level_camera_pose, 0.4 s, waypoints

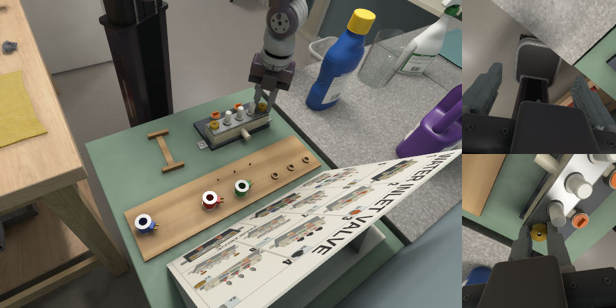R 135 463 522, 0 100 0, -97 0 24, 23. L 227 350 748, 0 100 0, -49 0 -87, 94. Base. Camera 536, 9 79 60, 99 -11 0
R534616381500600500403500524023 L557587437500600500451500413094 B500500500

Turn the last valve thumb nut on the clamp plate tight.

R534616381500600500457500590000
